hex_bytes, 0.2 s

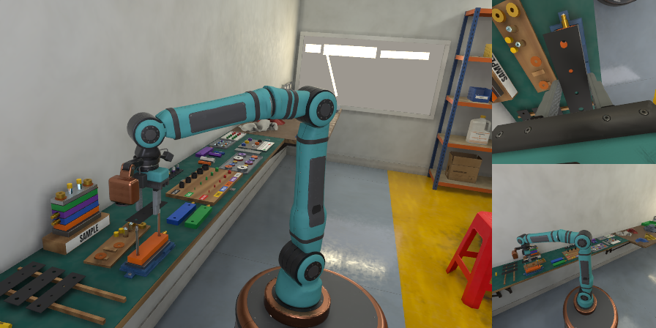R -247 478 969, 0 100 0, 95 0 -30, 43. Base. Camera 1442, 2 32 95, 100 -6 0

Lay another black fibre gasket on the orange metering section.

816803833800800800A61800800800
